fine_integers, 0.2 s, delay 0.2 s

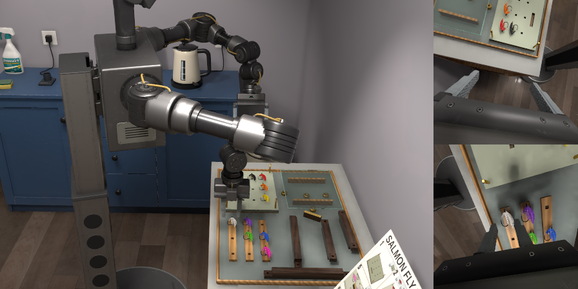R 320 -283 883, 0 0 -100, 96 -30 0, 36. L 528 148 972, -12 -43 -90, -96 27 0, 110. Base. Camera -81 -1517 1850, 24 84 -48, 96 -26 1
32008,-28281,88316,25255,18631,46,3645,52761,14838,97245,16660,-21884,3896,11000,0,0,0

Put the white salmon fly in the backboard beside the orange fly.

32294,-28523,85818,25207,18847,60,3645,52759,14822,97251,16661,-21885,3895,11000,1,1,1
